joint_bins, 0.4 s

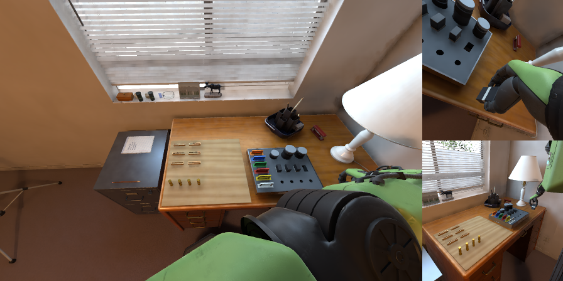R joints -65 71 50 20 98, 54 -728 114, -24 1 -97, 81 -55 -21, 34, tips 15 22 124, 23 72 126, 7 71 125, -10 43 56. Torso joints 824. Base. Head -28 52. Camera 117 -36 812, 54 -29 -79, -47 -88 0

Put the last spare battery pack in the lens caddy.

127 129 129 127 129 50 128 128 128 128 128 128 128 128 128 128 128 128 128 128 128 139 128 128
